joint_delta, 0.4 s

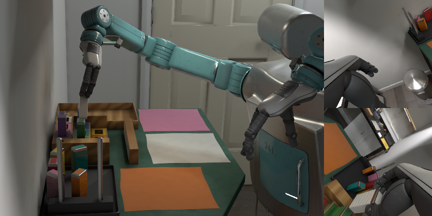R joints 119 63 -72 78 115 -82 -57, 599 -355 1014, 28 -1 -96, 29 95 7, 33, tips 15 22 124, 21 70 126, 4 71 125. L joints 147 62 -80 134 100 -98 73, 418 221 1043, 0 0 -100, -100 0 0, 96, tips 15 12 123, 21 -106 124, 4 -106 125. Torso joints 134. Base. Camera 1034 893 1416, -45 -83 -32, -88 47 4

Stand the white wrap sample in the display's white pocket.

R497514521398506429407485t501513497i499491498m500496499
